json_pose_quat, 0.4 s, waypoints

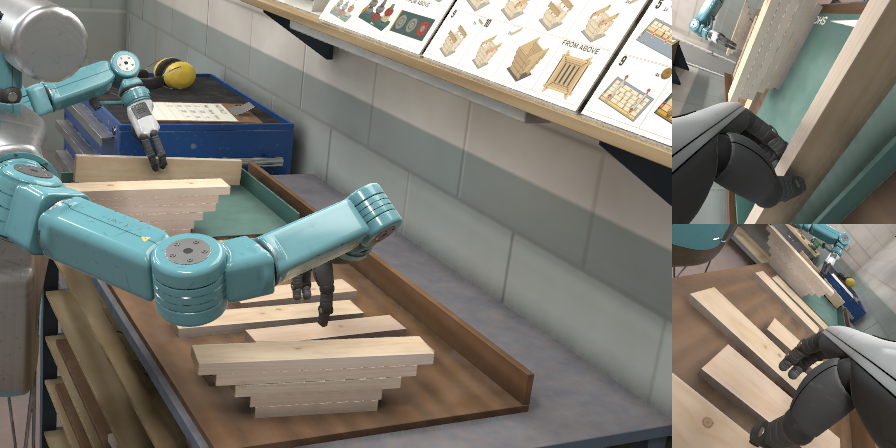R 513 -329 91, -1 10 -100, -2 100 10, 68, tips 15 5 125, 21 88 125, 4 88 125. L 497 505 85, 34 -1 -94, 0 100 -1, 12, tips 15 -30 124, 21 -57 125, 4 -57 126. Base. Camera -123 -1660 696, 42 85 -31, 90 -42 10
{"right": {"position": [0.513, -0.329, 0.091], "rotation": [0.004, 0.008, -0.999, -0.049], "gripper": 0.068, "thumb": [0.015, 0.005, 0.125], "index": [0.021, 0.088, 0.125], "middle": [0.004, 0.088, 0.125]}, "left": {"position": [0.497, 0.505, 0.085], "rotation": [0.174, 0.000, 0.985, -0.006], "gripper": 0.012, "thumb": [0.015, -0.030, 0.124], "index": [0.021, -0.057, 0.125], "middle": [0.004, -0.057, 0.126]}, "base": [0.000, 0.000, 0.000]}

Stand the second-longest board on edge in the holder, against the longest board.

{"right": {"position": [0.511, -0.380, 0.074], "rotation": [0.001, -0.002, -1.000, -0.002]}, "left": {"position": [0.497, 0.506, 0.083], "rotation": [0.174, -0.003, 0.985, 0.001], "gripper": 0.000, "thumb": [0.015, -0.047, 0.118], "index": [0.020, -0.046, 0.121], "middle": [0.005, -0.050, 0.122]}}
